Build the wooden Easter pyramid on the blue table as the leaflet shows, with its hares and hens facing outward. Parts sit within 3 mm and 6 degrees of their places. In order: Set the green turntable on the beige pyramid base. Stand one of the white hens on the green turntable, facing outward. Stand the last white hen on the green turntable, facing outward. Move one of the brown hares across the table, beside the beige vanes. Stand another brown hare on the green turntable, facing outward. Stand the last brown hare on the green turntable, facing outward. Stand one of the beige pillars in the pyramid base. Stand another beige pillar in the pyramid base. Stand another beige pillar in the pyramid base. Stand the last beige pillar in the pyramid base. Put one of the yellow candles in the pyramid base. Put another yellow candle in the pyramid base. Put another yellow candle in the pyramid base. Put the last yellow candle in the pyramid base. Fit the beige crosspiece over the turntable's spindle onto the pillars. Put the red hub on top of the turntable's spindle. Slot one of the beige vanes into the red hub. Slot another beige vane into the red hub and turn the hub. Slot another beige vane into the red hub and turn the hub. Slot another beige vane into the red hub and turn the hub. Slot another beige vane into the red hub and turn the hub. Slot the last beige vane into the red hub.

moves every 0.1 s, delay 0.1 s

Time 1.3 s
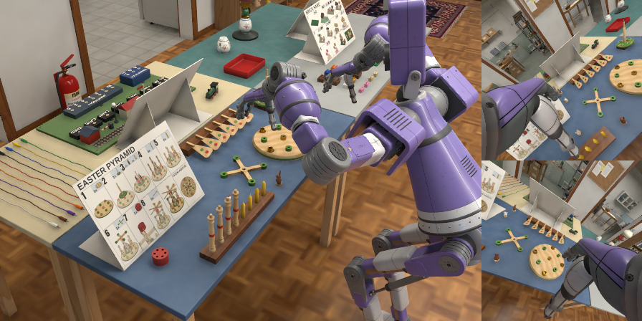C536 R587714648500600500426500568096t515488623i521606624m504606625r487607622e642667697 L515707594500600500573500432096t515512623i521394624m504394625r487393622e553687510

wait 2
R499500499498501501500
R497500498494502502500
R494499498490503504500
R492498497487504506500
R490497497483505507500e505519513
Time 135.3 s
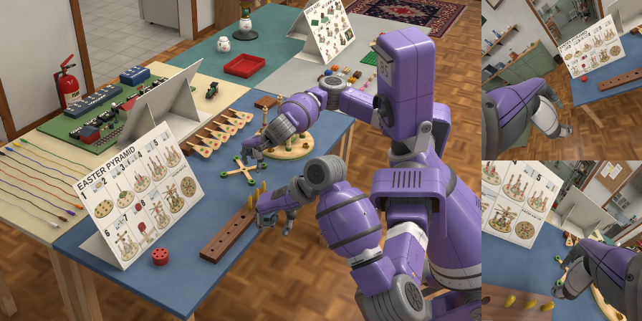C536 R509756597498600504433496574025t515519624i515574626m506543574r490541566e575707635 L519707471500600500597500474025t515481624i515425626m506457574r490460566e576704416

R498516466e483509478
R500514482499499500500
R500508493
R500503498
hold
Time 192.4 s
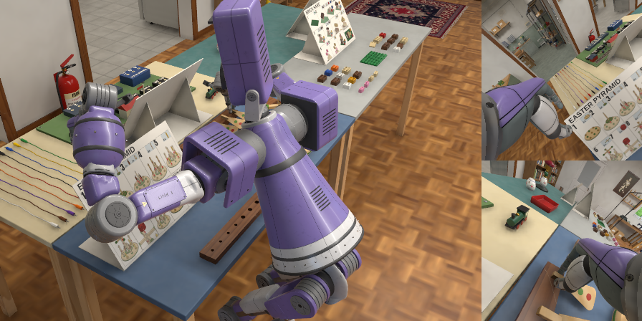C536 R492781739496600509553495585001t515534625i516557626m506543574r490540567e532708665 L400695538500600500577500436025t515481624i515425626m506457574r490460566e429691463

Rt500508497i501491496m500500498r500501498
Rt501515494i502487494m500500497r500500497
R500499500t501516494i502486493m500500497r500500497
R501491500m500500497r500500497
R503480500500499500500m500500497r500500497
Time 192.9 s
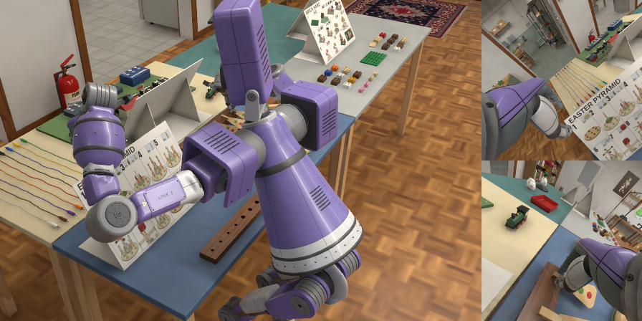C536 R492781739497600509553495585000t515536624i516555626m506543571r490540563e532708665 L400695538500600500577500436025t515481624i515425626m506457574r490460566e429691463

R511469500499495500500m500500497r500500497
R521463499499491498500
R532457497499490498500m500500497r500501497
R539453493499491498500e557471500
R544451488499492498500m500500497r500501498
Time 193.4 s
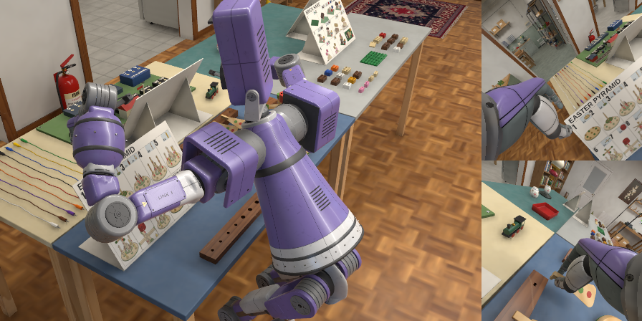C536 R499765739498600508544494589000t515536624i516555625m506544567r490541559e547699667 L400695538500600500577500436025t515481624i515425626m506457574r490460566e429691463

R544454482498493498500
R543456476498493499500t502513496m500501498r500501498
R542458472499494499500
R541461467499494498500
R541463463499494498500
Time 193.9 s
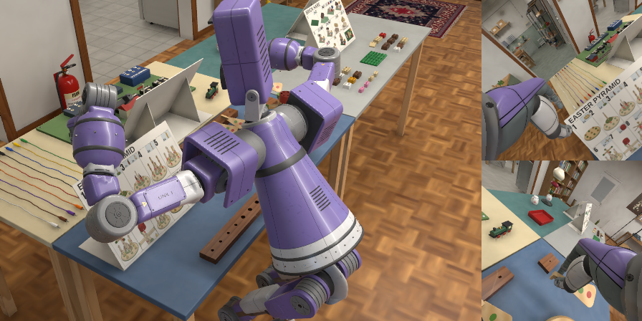C536 R521742729499600507532494594000t515535624i516555625m506545564r490542556e578692661 L400695538500600500577500436025t515481624i515425626m506457574r490460566e429691463

R539467459498495498500
R537470455498495499500
R535475451498494498500
R534480448499494498500
R529489450499495498500
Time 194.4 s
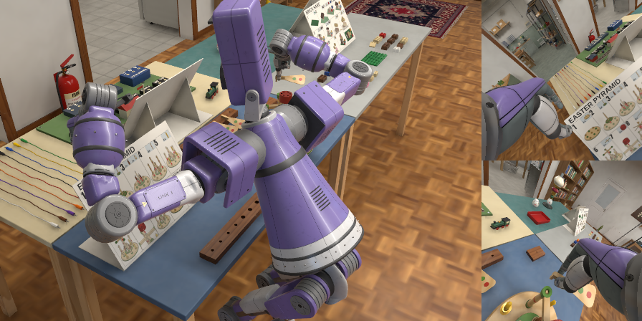C536 R541725707500600506522494597000t515535624i516555625m506545564r490542556e601699648 L400695538500600500577500436025t515481624i515425626m506457574r490460566e429691463

R523498454498495498500e526509471
R514507470498496498500
R507512485498497499500
R502510495
hold
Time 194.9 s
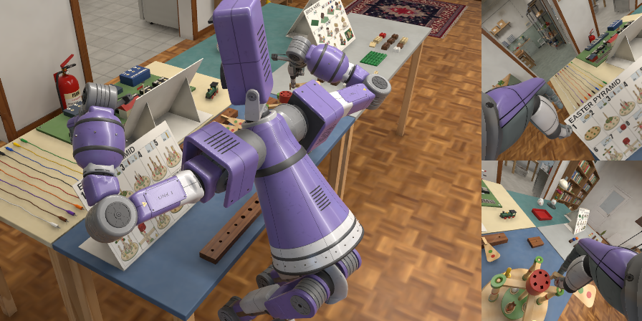C536 R551724689502600506514494599000t515535624i516555625m506545564r490542556e612705635 L400695538500600500577500436025t515481624i515425626m506457574r490460566e429691463

Rt503514495m500500499r500501500
hold
hold
R498500499499498500500
R497501497498497501500
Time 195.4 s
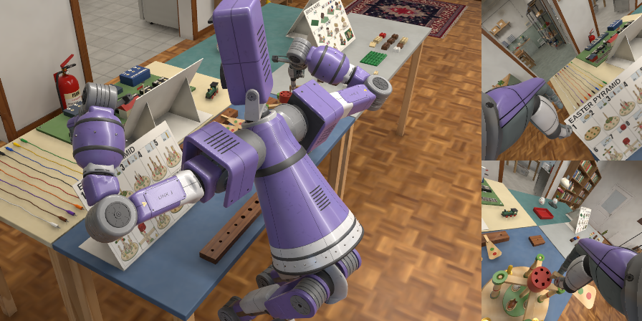C536 R551726688502600505514495599000t516535624i516555625m507545563r490543556e612705634 L400695538500600500577500436025t515481624i515425626m506457574r490460566e429691463

R498502498498497501500
R500503501499499501500
R501503501
hold
hold
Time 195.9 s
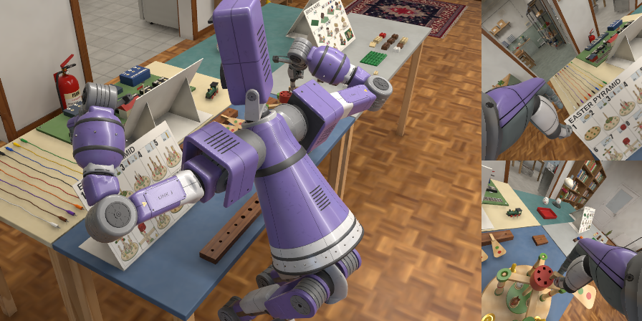C536 R550727688501600502511498599000t516535624i516555625m507545563r490543556e613705634 L400695538500600500577500436025t515481624i515425626m506457574r490460566e429691463

hold
R501501501
R502503502500499500500
R503505502
R501505501
R500505500501499500500
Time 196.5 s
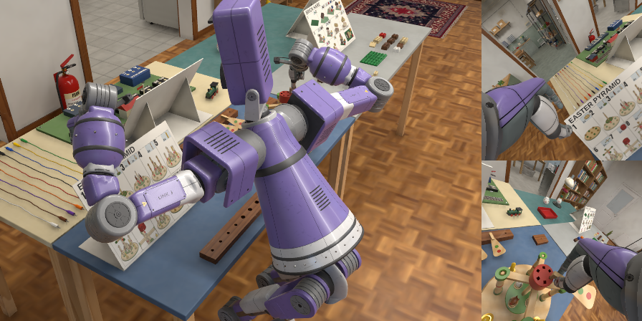C536 R551728688501600502510498599000t516535624i516555625m507545563r490543556e613706633 L400695538500600500577500436025t515481624i515425626m506457574r490460566e429691463

R499506499501498500500
R500506499
R500505499500499500500
hold
R499501500
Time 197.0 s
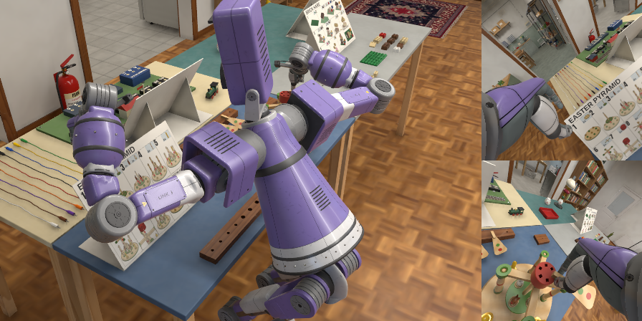C536 R551731688501600503508497600000t516535624i516555625m507545563r490543556e614706631 L400695538500600500577500436025t515481624i515425626m506457574r490460566e429691463

hold
hold
Rt501510497i502490497
R500501501t500503499i500497499
Rt500499500i500501500
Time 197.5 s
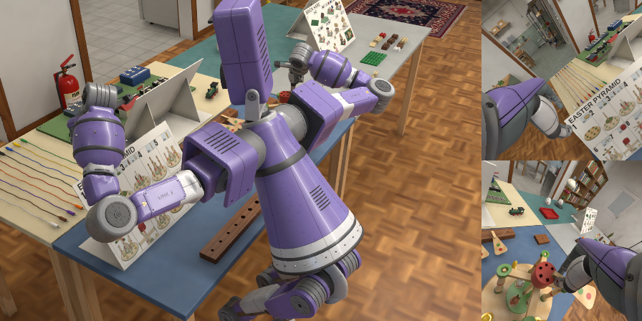C536 R551731688501600503508497600000t516535624i516556626m507545563r490543556e614706631 L400695538500600500577500436025t515481624i515425626m506457574r490460566e429691463

Rt500498500
Ri500501500
R500499500t501498500i500502500
R499491500500501500500t500494500i499508499m500500502r500499502
R497484500500502501500t500489500i499513500m500499505r500498506
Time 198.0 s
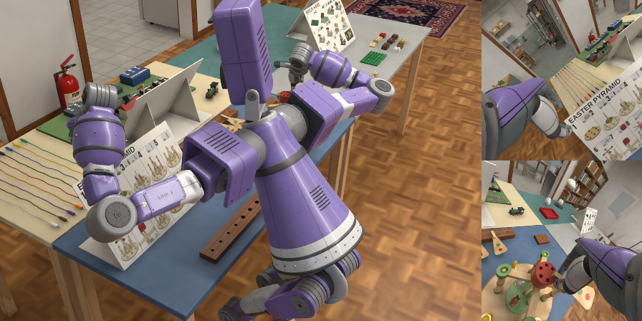C536 R551731688501600503508497600004t516532624i516558626m507545563r490543556e614706631 L400695538500600500577500436025t515481624i515425626m506457574r490460566e429691463

R489484503500504501500t499490500i499513500m500497506r500497507
R479490508500507501500m500499506r500498506
R462500516500508501500t500498500m500501504r500499504
R449509523501509501500m500501504r500500503
R442517528501509501500
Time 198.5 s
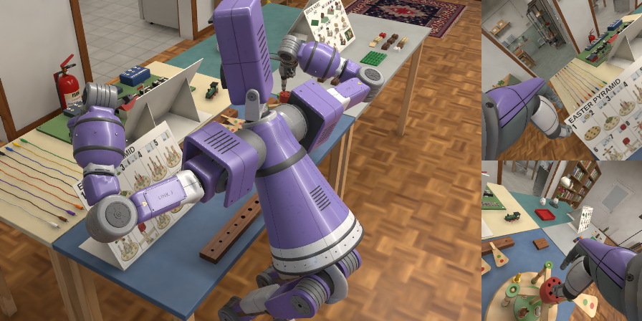C536 R539726693499600503518497598022t515521624i515572625m507544571r490540565e607701642 L400695538500600500577500436025t515481624i515425626m506457574r490460566e429691463

R444523529501508502500
R446529529501507502500m500500501
R448532529502507502500e447493527 Le500500501
R450534529502507501500e446495523
R452535530502507501500
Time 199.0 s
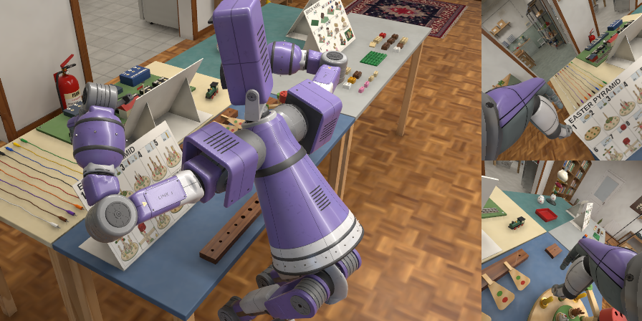C536 R511740708498600505532496595022t515521624i515573625m507543574r490540566e581694660 L400695538500600500577500436025t515481624i515425626m506457574r490460566e429691463

R453539529501508502500
R455541529501509502500
R460541526502509502500
R467539522502509502500
R479532515502508502500
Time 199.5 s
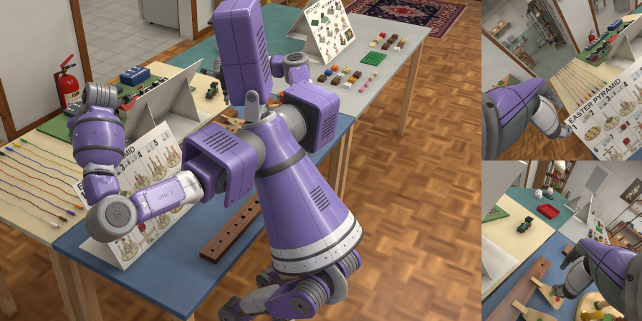C536 R488760722497600506546496589022t515521624i515573625m507543574r490540566e550698667 L400695538500600500577500436025t515481624i515425626m506457574r490460566e429691463

R489525510502507501500e474511497
R497512505
R499504501501501501500
R501501500
hold
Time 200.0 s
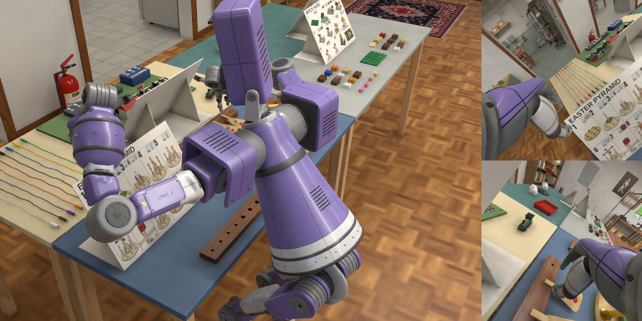C536 R484768725495600508553495585022t515521624i515573625m507543574r490540566e538703666 L400695538500600500577500436025t515481624i515425626m506457574r490460566e429691463

hold
hold
R500511501t500505500i500495500
R500521502500500499500
R499527502i500495500
R499525503t500504500i500495500
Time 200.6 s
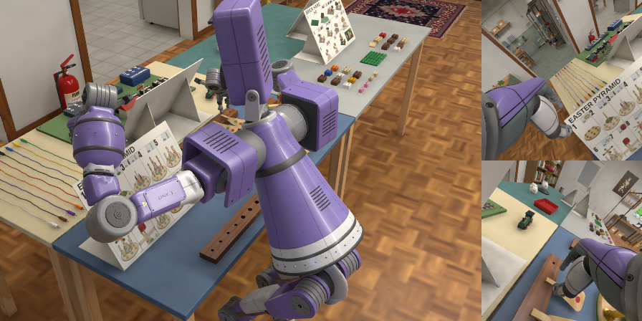C536 R484772726496600508553495585016t515525624i515569625m507543574r490540566e537705666 L400695538500600500577500436025t515481624i515425626m506457574r490460566e429691463

R500519502i500495500
R500512501t500504500i501495500
Rt500504500i501495500
Rt500504500i501495500
R500500500t500504500i500495500
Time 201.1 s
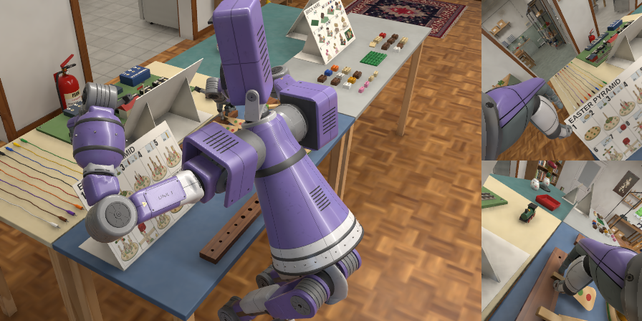C536 R484781726496600508553495585007t515530624i516562626m507543574r490540566e535710665 L400695538500600500577500436025t515481624i515425626m506457574r490460566e429691463

Rt500504500i500495500
Rt499504500i500495500
Rt500499500i501494500
Rt500504499i501495498
Rt501511497i502490496m500500497r500500497
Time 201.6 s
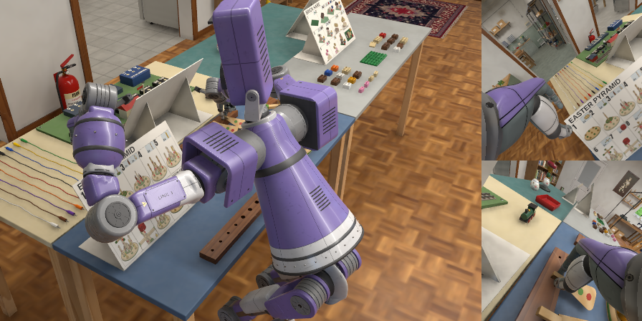C536 R484781726496600509553495585001t515533625i516556627m507543574r490540566e535710665 L400695538500600500577500436025t515481624i515425626m506457574r490460566e429691463

R500498500t501517494i502488494
R500490500m500500497r500500497
R502481499500498500500i502486495m500500497r500500497
R505476499500490499500t502514496m500500497e520484505
R511475498500481499500i503484494m500500497r500500497e535481506
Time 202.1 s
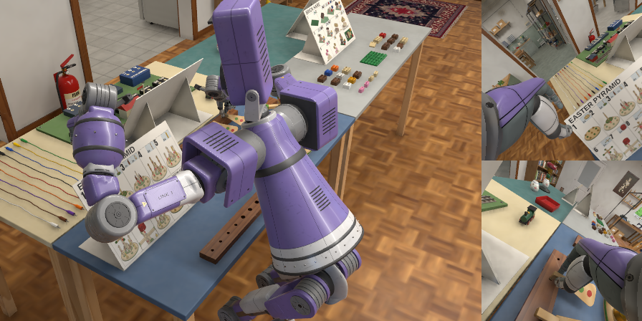C536 R484777726496600509552495585000t515536624i516556626m507544570r490540562e536708666 L400695538500600500577500436025t515481624i515425626m506457574r490460566e429691463

R521469497500475499500e553479504
R531461495500472499500m500500497r500501497e567480499
R539456491500472499500e573483492
R544455488501474499500t503514495i502485494m500500497r500501498e572486485
R547456486501476499500
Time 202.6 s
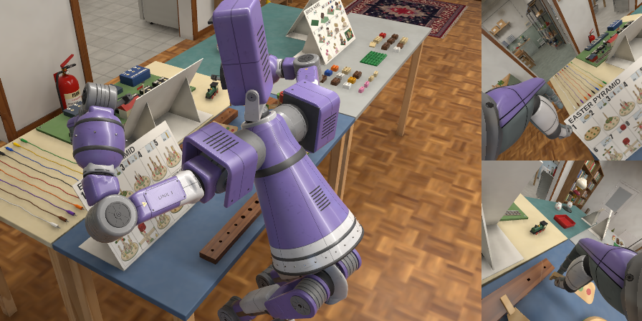C536 R496759724495600508513493599000t515536624i517555626m507544565r490541558e564698666 L400695538500600500577500436025t515481624i515425626m506457574r490460566e429691463

R549455484500477499500
R550458480500478499500m500501499r500502499
R550459478500478499500
R551461474500478499500
R550464471500478499500
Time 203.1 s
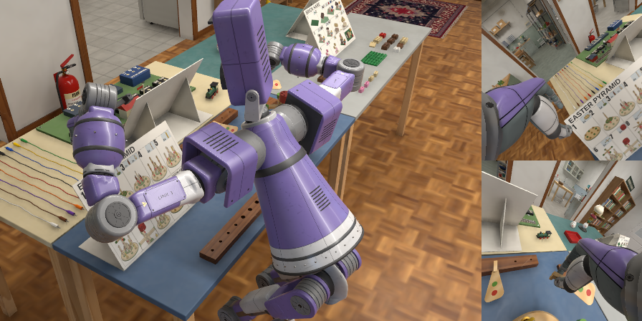C536 R521737715494600507473491596000t515536624i517555626m507545563r490543556e597698651 L400695538500600500577500436025t515481624i515425626m506457574r490460566e429691463

R549468468500476499500e536518460
R546473466500474499500
R538484468501473500500
R528495473501474500500
R516504484500481500500
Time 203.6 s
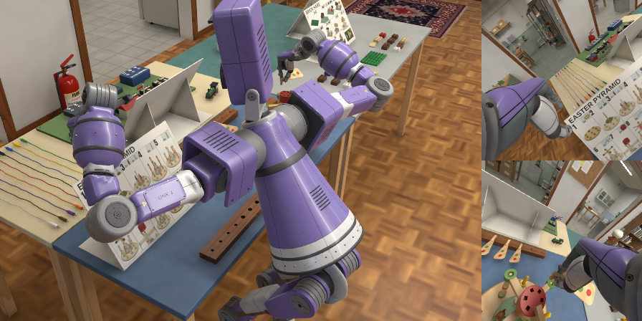C536 R544723699492599507435490576000t515536624i517555626m507545563r490543556e614706631 L400695538500600500577500436025t515481624i515425626m506457574r490460566e429691463

R507509493499488499500t504515495
R502508498499494499500
hold
hold
hold
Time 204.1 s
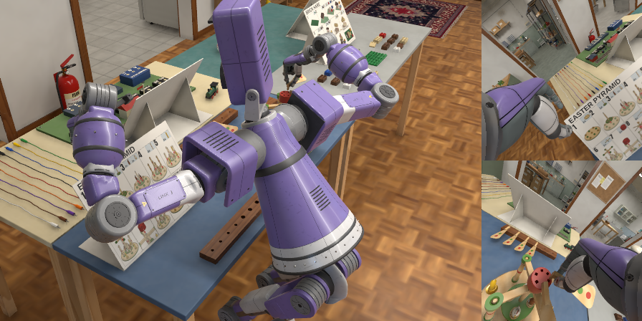C536 R548726694492600505421490561000t516535624i517555626m507545563r490543556e617708627 L400695538500600500577500436025t515481624i515425626m506457574r490460566e429691463

R502501499499497500500
R503502498499495500500
R502504499499496501500
R500504501500498500500
hold
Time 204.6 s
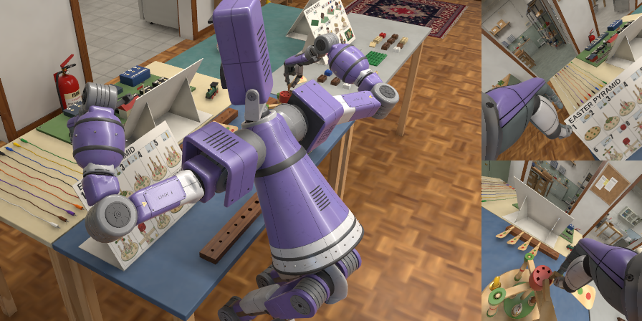C536 R549726694491600504419490557000t516535624i517555626m507545563r490543556e617709627 L400695538500600500577500436025t515481624i515425626m506457574r490460566e429691463

hold
R500501500
hold
hold
R499502500
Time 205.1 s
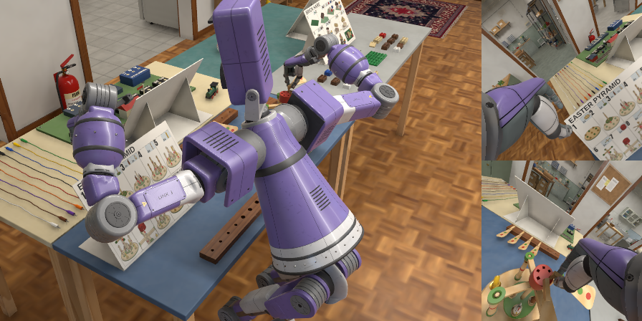C536 R549727694491600504418491557000t516535624i517555626m507545563r490543556e617708627 L400695538500600500577500436025t515481624i515425626m506457574r490460566e429691463

R499504501
R499505501
R499506501e500505499
R500507500
R500506500
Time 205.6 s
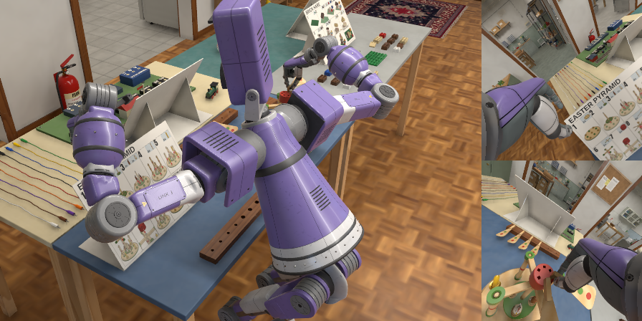C536 R548729694491600504418491557000t516535624i517555626m507545563r490543556e617709627 L400695538500600500577500436025t515481624i515425626m506457574r490460566e429691463

R500505499
hold
hold
hold
R501500500500505500500
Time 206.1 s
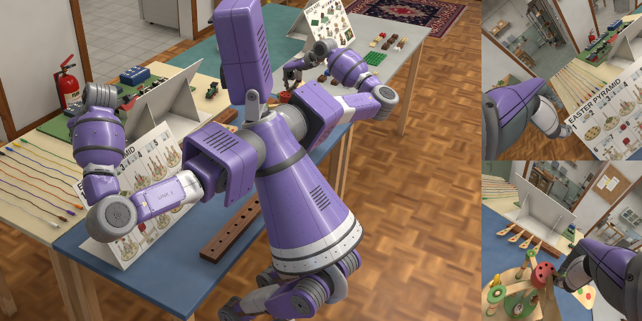C536 R548731694491600504418491557000t516535624i517555626m507545563r490543556e617710626 L400695538500600500577500436025t515481624i515425626m506457574r490460566e429691463

R502499498500512500500
R503499496500519500500
R503499495501523501500
R504500495500524501500e504501491
R503500495500525500500e502501495
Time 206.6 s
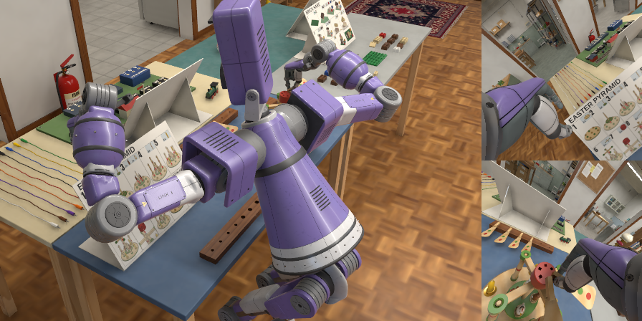C536 R549731693492600506434490574000t516535624i517555626m507545563r490543556e619709623 L400695538500600500577500436025t515481624i515425626m506457574r490460566e429691463

R502500495500525500500e501500498
R502500495500525500500
R502500494500525500500
R501500494500525500500
R500500494500525500500
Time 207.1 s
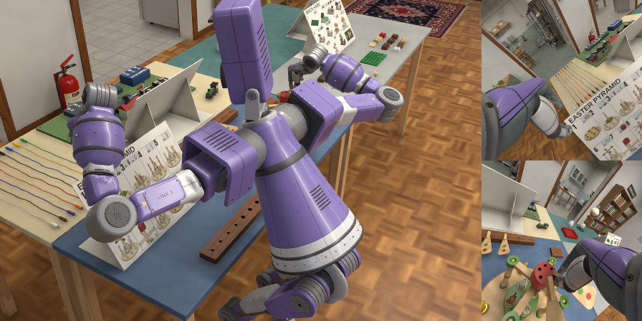C536 R551731690495599509472490596000t516535624i517555626m507545563r490543556e619708622 L400695538500600500577500436025t515481624i515425626m506457574r490460566e429691463

R499500494499524500500e491495518
R499500495499521500500
R499500496500516500500
R500500498500509500500
hold
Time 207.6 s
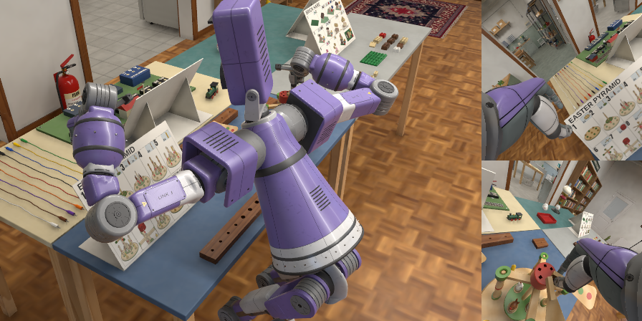C536 R551731688499599510511490599000t516535624i517555626m507545563r490543556e616706629 L400695538500600500577500436025t515481624i515425626m506457574r490460566e429691463

hold
R499501500t502513496i502487495
Rt501506498i501494498
Rt500499500i499500500
Ri499501500
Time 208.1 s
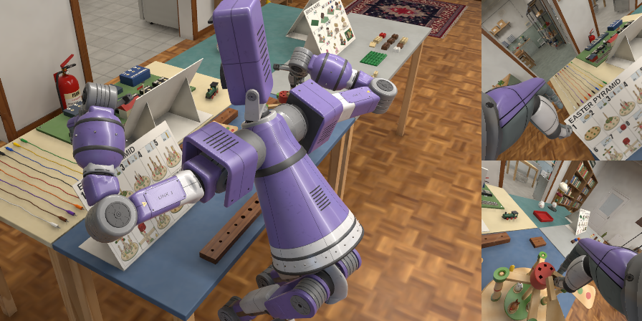C536 R551731688499599510514490599000t516535624i517555626m507545563r490543556e616705630 L400695538500600500577500436025t515481624i515425626m506457574r490460566e429691463

Rt500499500i500502500
R500499500t500498500i500502500
R499491499500501500500t500496500i500504500
R497484499500503500500t500491500i499510499m500499505r500498504
R489484501499505500500t500488500i499514499m500499504r500497506
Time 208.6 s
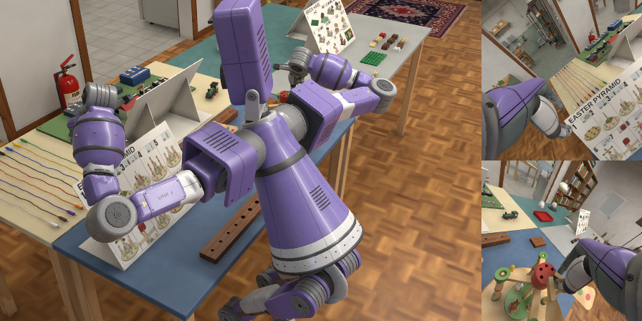C536 R551730687499599510514490599005t516532624i517559626m507545563r490543556e615705630 L400695538500600500577500436025t515481624i515425626m506457574r490460566e429691463

R478490505499506501500t499491500m500499507r500497507
R461500512499507501500t499496500m499500506r500499506
R446509517499508501500m499500506
R437518520499508501500
R437524520500507501500r500500501
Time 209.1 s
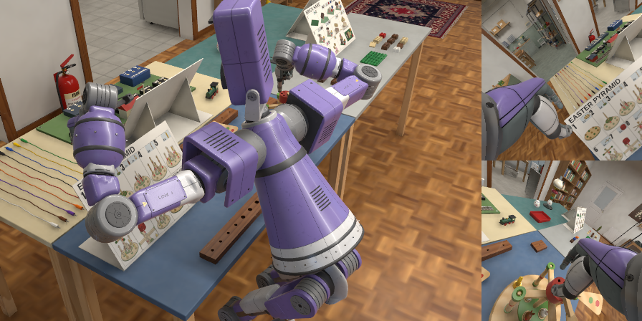C536 R536727691499600509525492597022t515521624i516573625m506543572r490540565e602698646 L400695538500600500577500436025t515481624i515425626m506457574r490460566e429691463

R439529520500507501500
R443531520500506501500e442496528
R443534520500506502500e442500522
R443536520501506502500e438503518
R445540519501506501500e437510513
